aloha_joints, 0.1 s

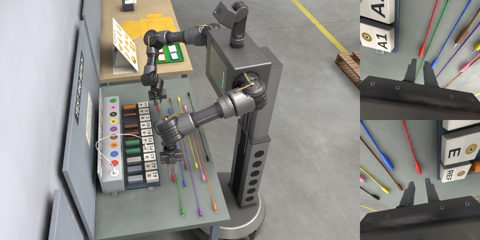R joints 70 44 -122 103 -73 -32 -108, 361 -438 72, -5 -40 -92, 99 -10 -1, 26. L joints 76 3 -127 92 -69 -16 -90, 411 147 70, 1 27 -96, -100 6 1, 18. Torso joints 912. Base. Camera 646 1255 1494, -18 -71 -68, -96 26 -2
[1.320, 0.061, -2.209, 1.613, -1.205, -0.283, -1.579, 0.17, 1.230, 0.759, -2.125, 1.798, -1.268, -0.565, -1.881, 0.24, 0.912, 0.000, 0.000, 0.000]

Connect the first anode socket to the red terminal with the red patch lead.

[1.296, 0.030, -2.231, 1.572, -1.209, -0.298, -1.593, 0.17, 1.192, 0.728, -2.136, 1.747, -1.256, -0.593, -1.880, 0.24, 0.912, 0.000, 0.000, 0.000]
